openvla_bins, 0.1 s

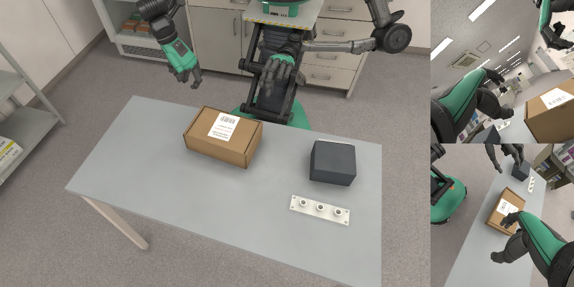R -100 -208 831, -20 43 88, 84 54 -7, 70, tips 15 4 124, 24 89 125, 6 90 125, -10 40 66, -22 39 59. L 157 -167 812, -32 95 -3, 29 13 95, 70, tips 15 -4 124, 24 -89 126, 6 -89 126, -10 -40 66, -22 -39 60. Base. Camera 747, -9 -59 -80

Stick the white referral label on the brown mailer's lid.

done
